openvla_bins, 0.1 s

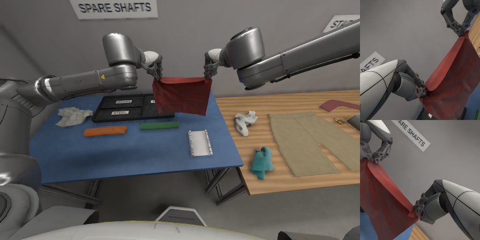R 127 -201 536, 2 37 93, -27 -89 36, 0, tips 18 46 131, 26 52 135, 5 49 135, -12 52 131. L -103 -205 562, 3 37 93, -42 85 -32, 0, tips 17 -42 135, 25 -54 136, 8 -54 135, -11 -52 132. Base. Head 5 48. Camera 628, -1 -66 -75

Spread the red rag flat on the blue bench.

126 128 126 129 128 128 0 128 128 128 128 128 128 128 128 128 128 128 128 126 129 127 129 128 128 1 128 128 128 128 128 128 128 128 128 128 128 128 112 140 134 128 128
